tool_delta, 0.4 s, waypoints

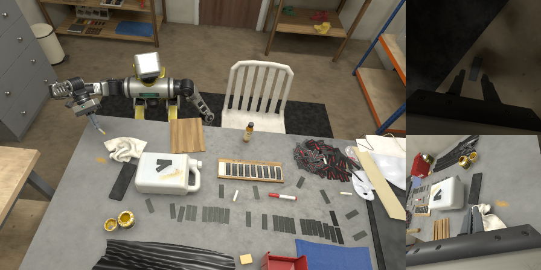R -454 932 710, 40 70 -60, -91 39 -15, 1. L 47 1802 1027, 0 100 0, -91 0 -41, 37. Base. Camera 1848, 4 81 59, 100 -4 0

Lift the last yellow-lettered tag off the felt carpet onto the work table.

R500500500500500500499 L500502514500500501497 B500500500
